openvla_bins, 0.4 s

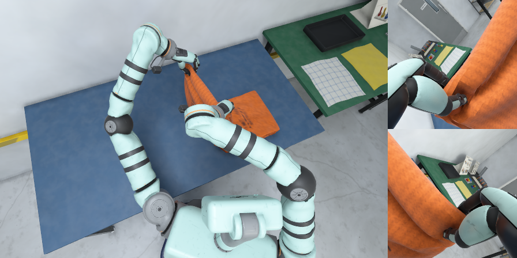R 96 -47 690, 10 26 96, 73 -68 11, 4, tips 7 33 103, 14 49 105, 4 51 105. L -11 -212 756, 16 37 91, -97 21 8, 1, tips 18 -34 103, 16 -49 106, 4 -46 104. Base. Camera 1821, 6 -41 -91

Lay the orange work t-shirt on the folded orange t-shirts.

128 128 128 128 128 128 0 128 128 128 128 128 128 128 128 128 128 128 128 128 128 128 0 128 128 128 128 128 128 128 128 128 128 135 113
